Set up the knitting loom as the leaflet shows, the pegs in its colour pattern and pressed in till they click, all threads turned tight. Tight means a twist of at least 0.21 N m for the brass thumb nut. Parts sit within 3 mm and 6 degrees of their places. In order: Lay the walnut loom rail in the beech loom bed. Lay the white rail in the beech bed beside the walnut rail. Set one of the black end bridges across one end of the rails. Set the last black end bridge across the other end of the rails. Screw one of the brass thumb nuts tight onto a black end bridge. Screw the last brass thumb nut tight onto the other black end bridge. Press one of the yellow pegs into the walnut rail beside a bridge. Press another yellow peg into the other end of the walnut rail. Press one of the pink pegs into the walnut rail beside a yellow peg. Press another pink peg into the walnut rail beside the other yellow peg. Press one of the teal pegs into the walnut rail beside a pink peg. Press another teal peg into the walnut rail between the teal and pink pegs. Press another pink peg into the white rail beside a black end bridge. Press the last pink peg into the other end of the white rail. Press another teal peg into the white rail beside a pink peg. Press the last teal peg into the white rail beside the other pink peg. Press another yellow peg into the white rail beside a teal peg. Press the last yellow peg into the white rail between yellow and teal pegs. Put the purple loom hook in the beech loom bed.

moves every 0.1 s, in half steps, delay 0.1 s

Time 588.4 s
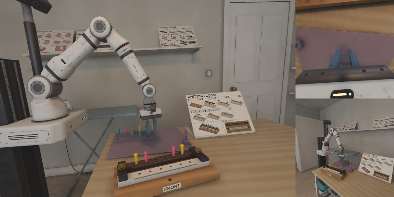C509 R498576429500600500403500476026e448439425

R437510609
R439512602
R452520580
R471530550
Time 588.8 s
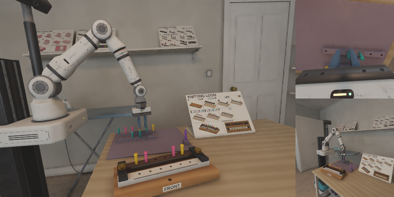C509 R485578451500600499403500476026e443437440

R485530524
hold
hold
hold
